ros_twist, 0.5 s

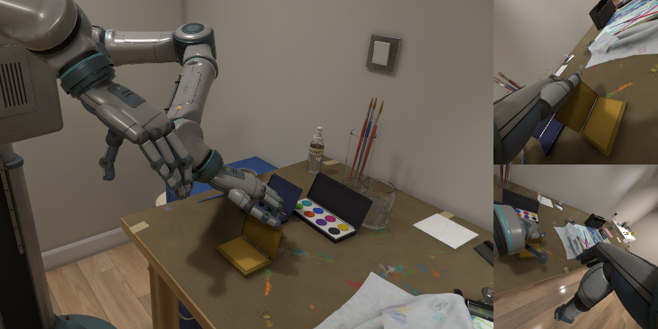R 580 0 224, 0 0 -100, 90 44 0, 93, tips 15 -10 122, 21 103 119, 4 105 123, -13 105 119, -28 101 98. L 612 210 49, 13 12 -98, -74 -65 -18, 0, tips 65 -96 79, 23 -88 110, 5 -93 116, -14 -87 111, -33 -77 96. Camera 957 -297 469, -53 74 -42, 80 60 6

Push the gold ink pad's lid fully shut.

right_twist: {linear: {x: 0.000, y: 0.000, z: 0.000}, angular: {x: 0.00, y: 0.00, z: 0.00}}
right_gripper: {position: 0.093}
right_thumb: {thumb_x: 0.000, thumb_y: 0.000, thumb_z: 0.000}
right_index: {index_x: 0.000, index_y: 0.000, index_z: 0.000}
right_middle: {middle_x: 0.000, middle_y: 0.000, middle_z: 0.000}
right_ring: {ring_x: 0.000, ring_y: 0.000, ring_z: 0.000}
right_little: {little_x: 0.000, little_y: 0.000, little_z: 0.000}
left_twist: {linear: {x: -0.033, y: -0.132, z: -0.016}, angular: {x: 0.00, y: 0.00, z: 0.00}}
left_gripper: {position: 0.000}
left_thumb: {thumb_x: 0.000, thumb_y: 0.000, thumb_z: 0.000}
left_index: {index_x: 0.000, index_y: 0.000, index_z: 0.000}
left_middle: {middle_x: 0.000, middle_y: 0.000, middle_z: 0.000}
left_ring: {ring_x: 0.000, ring_y: 0.000, ring_z: 0.000}
left_little: {little_x: 0.000, little_y: 0.000, little_z: 0.000}
